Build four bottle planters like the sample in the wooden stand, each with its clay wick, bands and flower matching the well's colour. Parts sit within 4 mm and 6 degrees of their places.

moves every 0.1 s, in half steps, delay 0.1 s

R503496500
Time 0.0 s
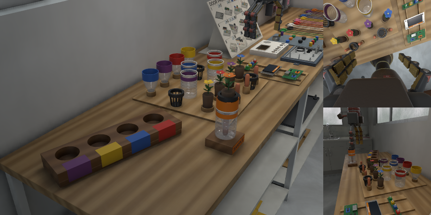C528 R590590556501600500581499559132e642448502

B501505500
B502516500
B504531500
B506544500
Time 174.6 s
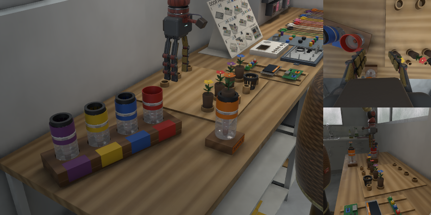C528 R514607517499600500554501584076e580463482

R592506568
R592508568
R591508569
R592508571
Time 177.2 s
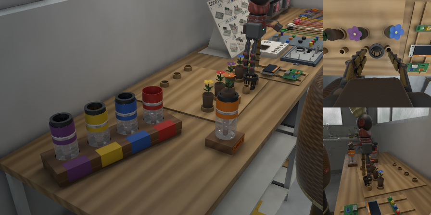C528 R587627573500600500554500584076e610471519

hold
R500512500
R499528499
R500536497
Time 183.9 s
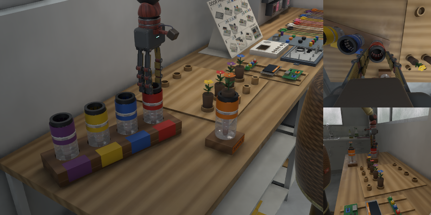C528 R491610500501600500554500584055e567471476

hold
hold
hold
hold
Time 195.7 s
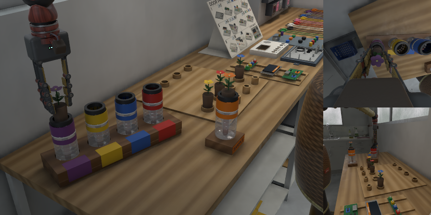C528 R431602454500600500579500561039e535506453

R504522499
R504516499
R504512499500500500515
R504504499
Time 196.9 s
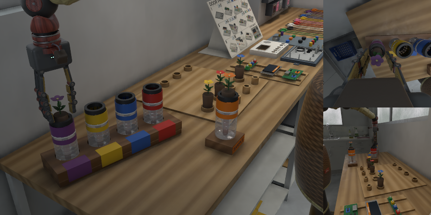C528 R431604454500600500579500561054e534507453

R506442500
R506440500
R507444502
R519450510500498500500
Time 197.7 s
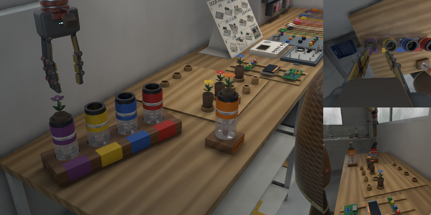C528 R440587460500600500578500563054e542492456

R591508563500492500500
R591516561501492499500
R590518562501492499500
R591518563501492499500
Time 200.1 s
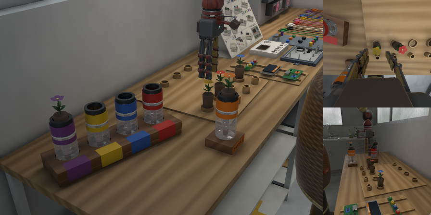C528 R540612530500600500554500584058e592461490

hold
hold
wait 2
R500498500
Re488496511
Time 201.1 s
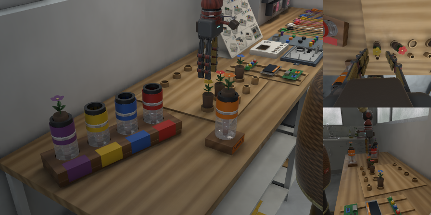C528 R539612530500600500555500584058e591460490

R507528496
R507544496
R504552499
R504558499
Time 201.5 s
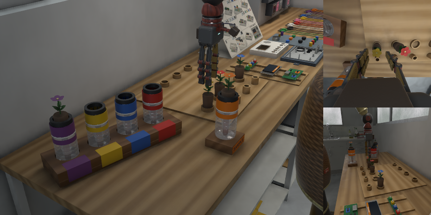C528 R540619530501600500555500584058e588463492

R503552500
R503544500
R503534497
R501516499
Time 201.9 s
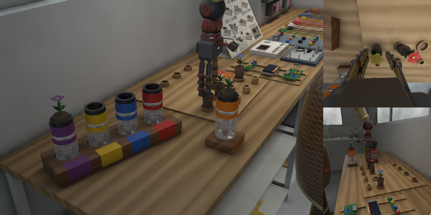C528 R540631530501600500555500584058e582471497

hold
R503496500
R503496500500500503478
hold
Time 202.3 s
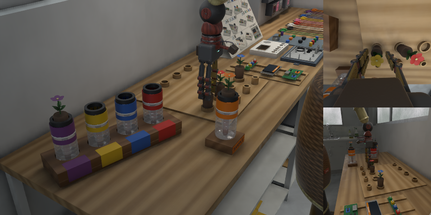C528 R540632529500600500554500584058e582472497

R503496500500500500500
hold
hold
hold
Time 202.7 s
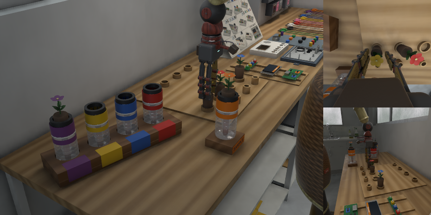C528 R540632530500600500554500584046e582472497

hold
hold
R503494500
R503480500
R501462499
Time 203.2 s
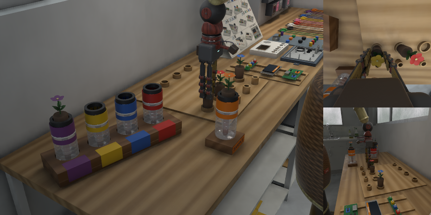C528 R540632530500600500554500584039e582471497

R501446499
R503432497
R499414496
R491400492
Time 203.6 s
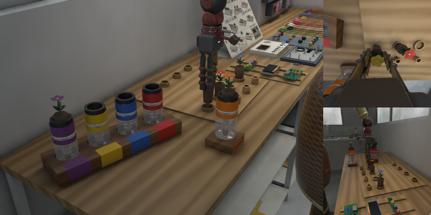C528 R540620529500600500554500584039e589463491

R477394483499502499500
R465400472499504499500
R444412461500506500500
R429430451499508501500
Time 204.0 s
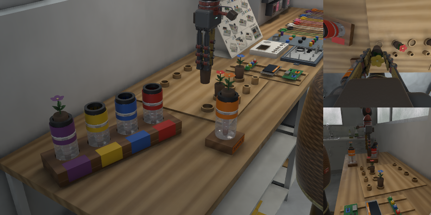C528 R534599525500600501556499583039e595454482

R420450443497510500500
R414468440497510500500
R412480437499510501500
R410484435500510503500
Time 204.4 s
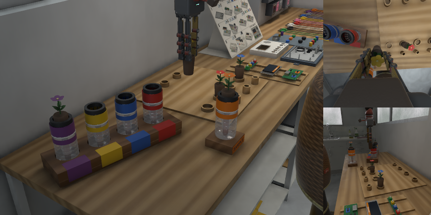C528 R516591514501600500562499579039e588455477

R412484434500510503500
R413484435499510501500
R412484437499510501500
R412488437499510501500
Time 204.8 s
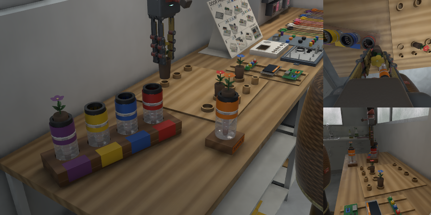C528 R497588500501600500567499574039e578459472

R412486437499510501500
R413486435499510501500
R412484437500510503500
R413488435500510503500
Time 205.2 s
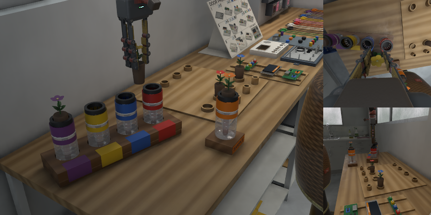C528 R480586489501600500572499569039e569464469

R412492437500510503500
R414500437499510501500
R424514445499510501500
R439528455500508503500
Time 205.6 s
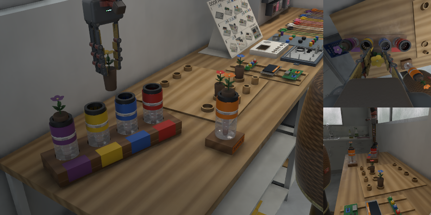C528 R460585476501600500577499564039e557474463

R466534474
R489530491
R503516500
hold
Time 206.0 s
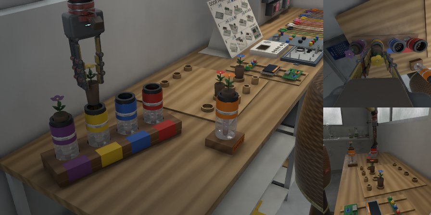C528 R451592469501600500579499561039e549482461

hold
hold
R503506497
R502516496
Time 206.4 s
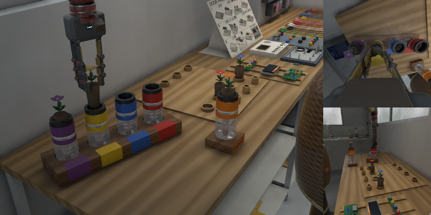C528 R451593469500600500579500561039e549483461

R504524496
R504526499
R504528499
R503528500
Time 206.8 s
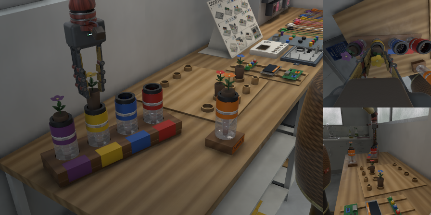C528 R451599469500600500579500561039e547486461

R504526499
R504522499
R503516500
R503512500500500500515
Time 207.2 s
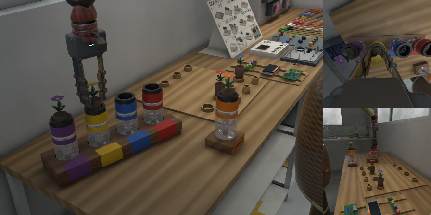C528 R451605469500600500579500561039e546488461

hold
hold
R504496499
hold
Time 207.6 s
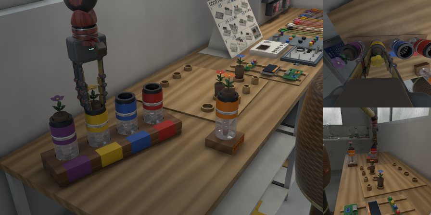C528 R451607469500600500579500561039e546489461

hold
hold
hold
R503494500
R503478500
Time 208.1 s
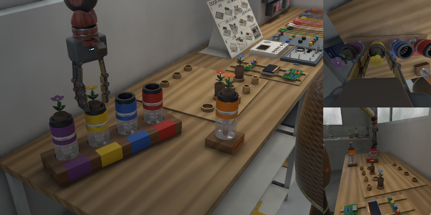C528 R451607469500600500579500561054e546489461

R503460500
R504444499
R504440499
R504440499
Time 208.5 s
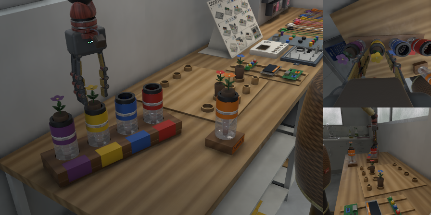C528 R451599469500600500579500561054e548484461

R505446503
R520458517
R539470535500498500504
R565484558500496500500
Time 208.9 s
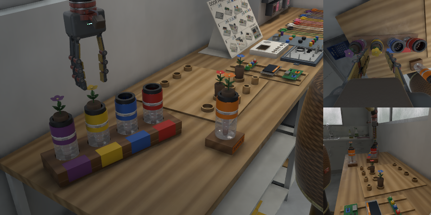C528 R452590470500600500579500561054e551481461

R579492574500494500500
R585502580500492500500
R585508580500492500500
R585512580501494499500
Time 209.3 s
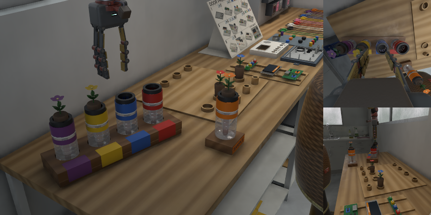C528 R467589484499600500577501564058e561471468

R586512579501494499500
R586512579501494499500
R587510580501494499500
R587510580501494499500
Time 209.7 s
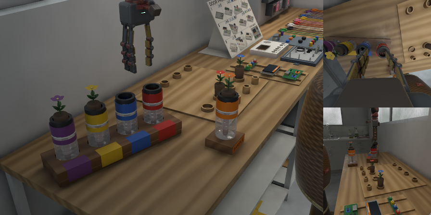C528 R484592501499600500574501568058e570466475

R585510580501494499500
R585512580501494499500
R585512580501494499500
R585510580500494500500
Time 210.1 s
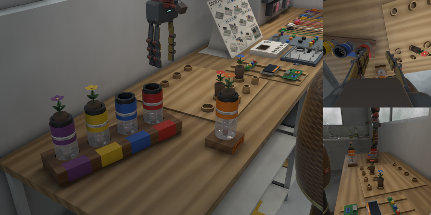C528 R502595518500600500570500571058e579462482

R586512579501494499500
R587512580501494499500
R585512580501494499500
R585510580501494499500
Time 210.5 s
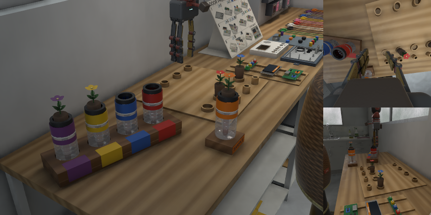C528 R522599537499600499567501574058e588461491

R585510580501492499500
R585510580501492499500
R586512582501494499500
R587512580501494499500
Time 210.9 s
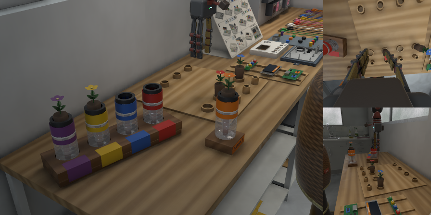C528 R539602553500600499563501578058e595461500

R586512579501494499500
R585512580501494499500
R585512580503494500500
R585512580503494500500
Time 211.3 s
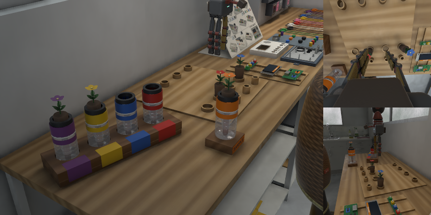C528 R557605570500600499559501581058e602464509

R585514580501494499500
R581516576501494499500
R572518569501494499500
R554518551
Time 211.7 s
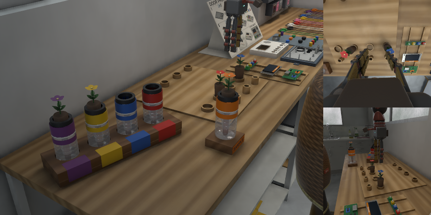C528 R574609586499600499555501583058e608468519

R536516532
R516510512
hold
hold
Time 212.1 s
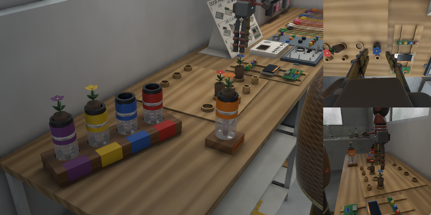C528 R581612593500600499555501584058e610470522

R500496497501498499500
hold
R500496500
hold
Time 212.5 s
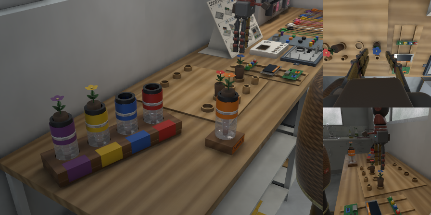C528 R580612593500600500554500584058e610470522

hold
R499496496
hold
hold
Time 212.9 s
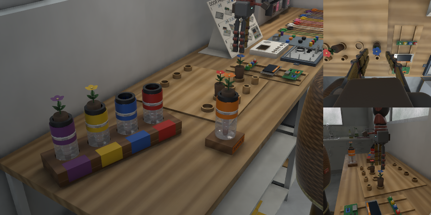C528 R580612593500600500554500584058e609470522

hold
R503512497
R504530496
R504546496
R501552499
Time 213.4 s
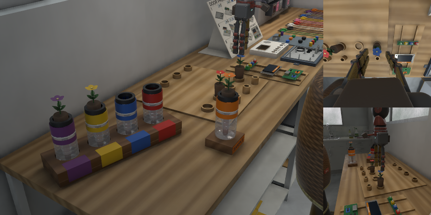C528 R580615592500600500554500584058e609472523

R500556497
R500552497
R501544499
R503532497
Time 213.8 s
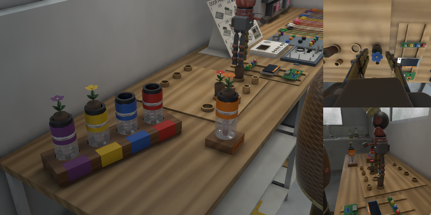C528 R580628592500600500554500584058e607480529

R502518496
hold
hold
R501496499501500501478
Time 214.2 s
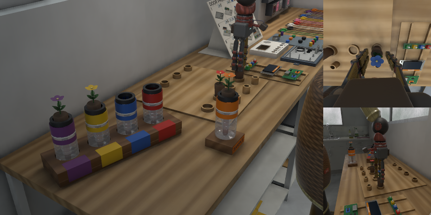C528 R580632592500600500554500584058e606482530

hold
R501496499
hold
hold
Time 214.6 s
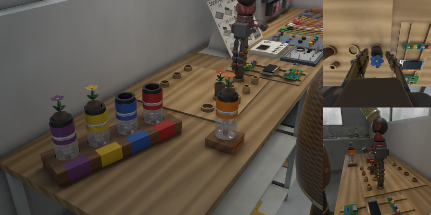C528 R580632592500600500554500584058e606481530

hold
Re492504515
hold
R501494499
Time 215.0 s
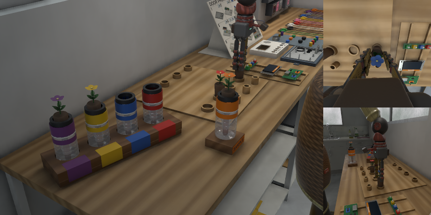C528 R580632592500600500554500584039e606481530

R501480499
R500462497
R500444497
R496432493
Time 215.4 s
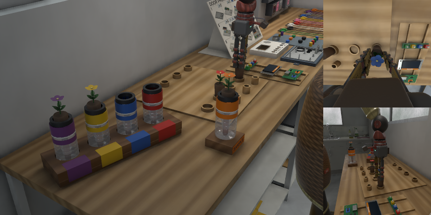C528 R580627592500600500554500584039e607477527

R485418484499502499500
R469408468499504499500
R453414451500504500500
R439430437500506500500
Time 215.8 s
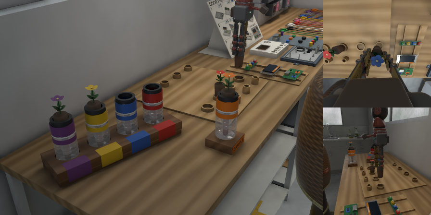C528 R576610588500600501555499583039e608466517

R431452425497506500500
R424464423497506500500
R421474420499508501500
R420478419499508501500
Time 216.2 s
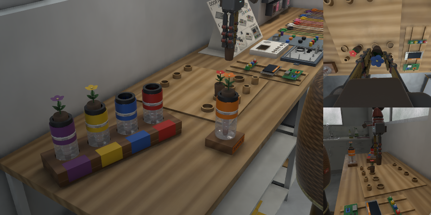C528 R563602575500600500558499581039e604462508

R421482417499508501500
R423482419499508501500
R423482419499506501500
R423480419499506501500
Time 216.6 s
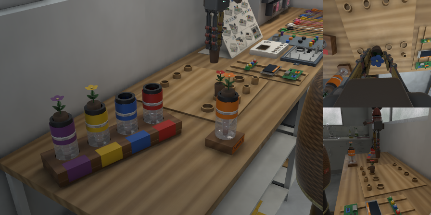C528 R544598556501600501564499577039e597458497

R422480422499508501500
R424480420499508501500
R424482420499508501500
R421480420499506501500
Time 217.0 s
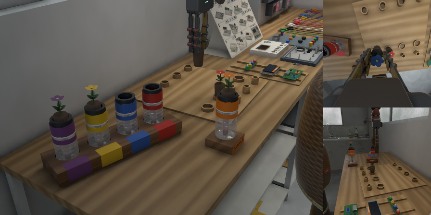C528 R527594540501600501567499574039e591458489

R421480420499506501500
R423480419497508503500
R424482420497508503500
R424480420499508501500
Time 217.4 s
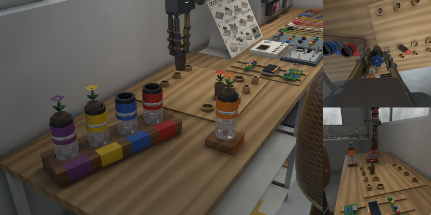C528 R513591525501600501571499571039e586458483

R424480420499506501500
R423480419499506501500
R424482420499508501500
R424482420500508503500
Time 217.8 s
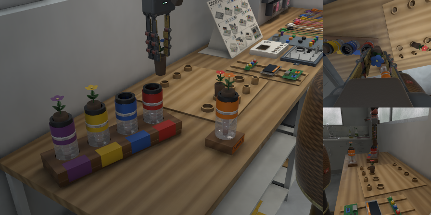C528 R494587507501600500575499567039e576461475

R424488420499506501500
R425492422499506501500
R433510431499506501500
R447524443500506503500
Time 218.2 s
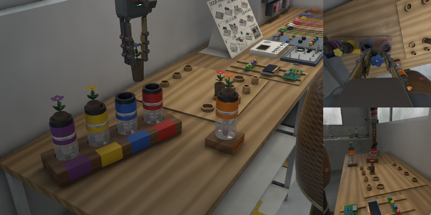C528 R479586492501600500578499563039e569465470

R469532466
R491530487
R503518500499500501500
R504504502
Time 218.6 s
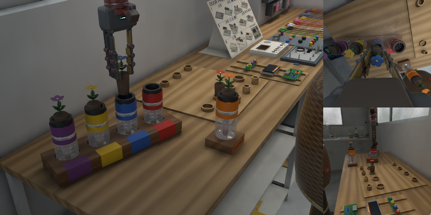C528 R471593484500600501579499561039e562471467

hold
hold
hold
R504496499
